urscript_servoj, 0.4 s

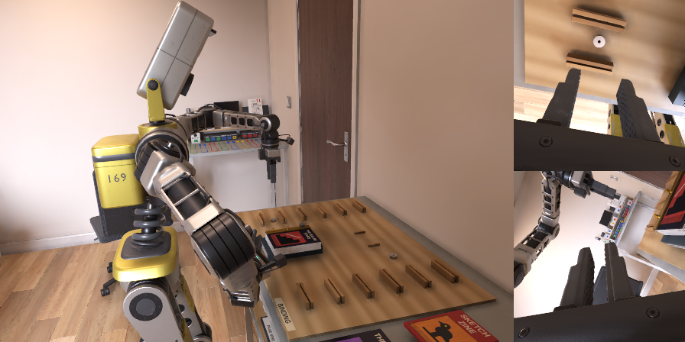R joints 59 68 -127 117 -137 -56 -129, 270 -113 148, 32 93 19, 57 -3 -82, 13. L joints 94 63 -96 110 -89 87 -133, 412 281 188, 0 0 -100, 0 -100 0, 38. Torso joints 467. Base. Camera 112 -1045 604, 17 95 -27, 98 -20 -5
servoj([1.0320, 1.1828, -2.2113, 2.0420, -2.3933, -0.9794, -2.2555]) # right
rq_move(226) # right
servoj([1.6408, 1.1001, -1.6728, 1.9254, -1.5539, 1.5241, -2.3160]) # left
rq_move(168) # left
set_torso([0.467])
set_base([0.000, 0.000, 0.0000])

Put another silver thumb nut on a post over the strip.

servoj([1.4977, 1.0791, -1.7265, 1.8938, -1.6742, 1.3747, -2.3115]) # left
set_base([0.000, 0.000, 0.0001])
